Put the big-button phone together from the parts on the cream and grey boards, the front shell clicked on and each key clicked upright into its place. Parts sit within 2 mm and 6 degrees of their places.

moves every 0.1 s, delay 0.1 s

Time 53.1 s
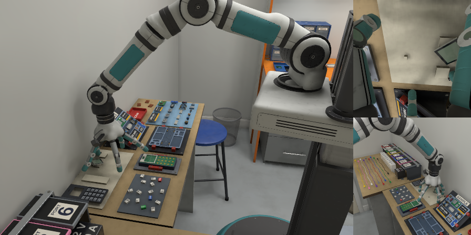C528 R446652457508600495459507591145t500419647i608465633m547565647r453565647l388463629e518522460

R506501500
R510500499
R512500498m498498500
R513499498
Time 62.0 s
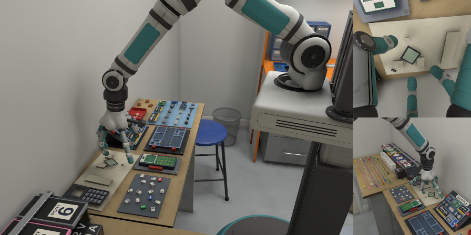C528 R449638454490599494407489466068t500453647i613463629m523532647r477532647l389464630e528504458

R489511506502473505500t500502499m499499499r501499499
R490522505501489502500t500504499i498501502m496495499r504495499l500501500
R495519503t500502500i501500500m499499500r501499500l499500499
R499507501t500504500m499499500r501499500
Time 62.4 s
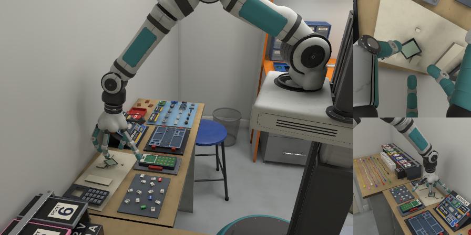C528 R444643456486599492429484431056t500461646i612463630m520528646r480528646l389464631e525509460

Rt500500501
Rt500503499i499500501m498497499r502497499l499499498
Rt500501500i500500499m500499500r500500501l497499497
R500506500499500500500t500502499m500499500r500499500l497499497
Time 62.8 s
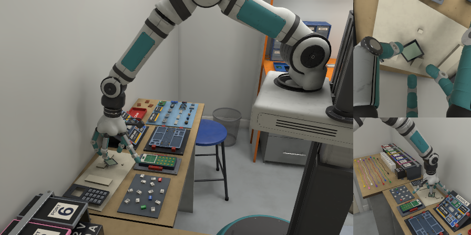C528 R443645456485599492429484431049t500465646i612464630m519526646r481526646l391465633e524510460

R499514500497500501500t500504499i499500501m498498499r502498499l499500499
R499515500497500501500t500501500i502499498m501501500r499501500l496499496
R500512500498500501500i504499496l496499496
R500507500t500499501l497499498
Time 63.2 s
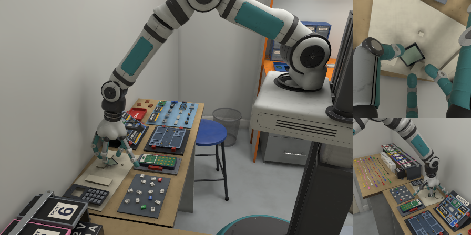C528 R443651456485598489429481432047t500468646i610464632m518525646r482525646l391465633e522515461

R501505500
Ri502499498l497499497
hold
hold
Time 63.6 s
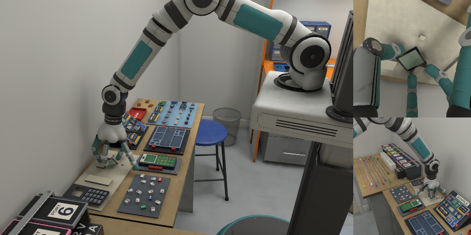C528 R442653455484598489429481432050t500467646i610464632m519526646r480527647l388464630e521516461

Rt500503500i503499497m499499500r502498500
Rt500506500m497496500r504495500
Rt500509500m495493500r506492500
Rt500510500m493491500r507491500
Rt500505500m494492500r503496500
